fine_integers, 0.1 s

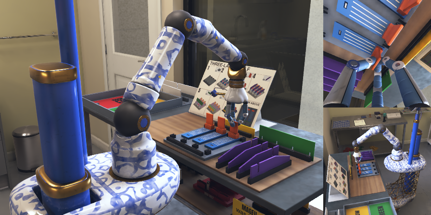R 555 43 94, -2 -1 -100, 100 1 -2, 1, tips 0 -11 147, 6 5 146, -5 5 146. Base. Camera -420 -849 553, 55 79 -29, 82 -58 -2
55527,4287,9442,-22047,-22297,319,74,0,-1067,14659,567,464,14605,-522,482,14557,0,0,0

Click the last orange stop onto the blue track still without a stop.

55510,4304,8459,-22046,-22298,317,2881,0,1575,12942,-1936,-1620,12210,1979,-1702,12070,-5,12,1
